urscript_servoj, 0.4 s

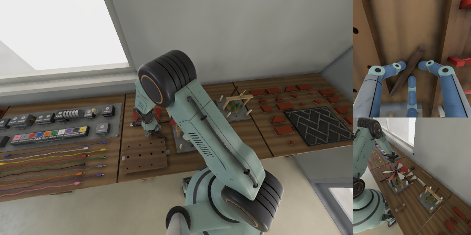R joints -38 49 101 -6 26 75, 389 314 20, 0 0 -100, 84 -54 0, 34, tips 0 -25 147, 21 12 146, -22 12 146. Torso joints 318. Base. Camera 35 200 754, 51 -7 -86, -15 -99 0
servoj([-0.6622, 0.8558, 1.7711, -0.1000, 0.4576, 1.3154])
rq_move(195)
set_thumb([0.000, -0.025, 0.147])
set_index([0.021, 0.012, 0.146])
set_middle([-0.022, 0.012, 0.146])
set_torso([0.318])
set_base([0.000, 0.000, 0.0000])

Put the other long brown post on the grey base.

servoj([-0.6623, 0.8629, 1.7697, -0.1018, 0.4502, 1.3175])
rq_move(204)
set_thumb([0.000, -0.020, 0.147])
set_index([0.018, 0.010, 0.146])
set_middle([-0.018, 0.010, 0.146])
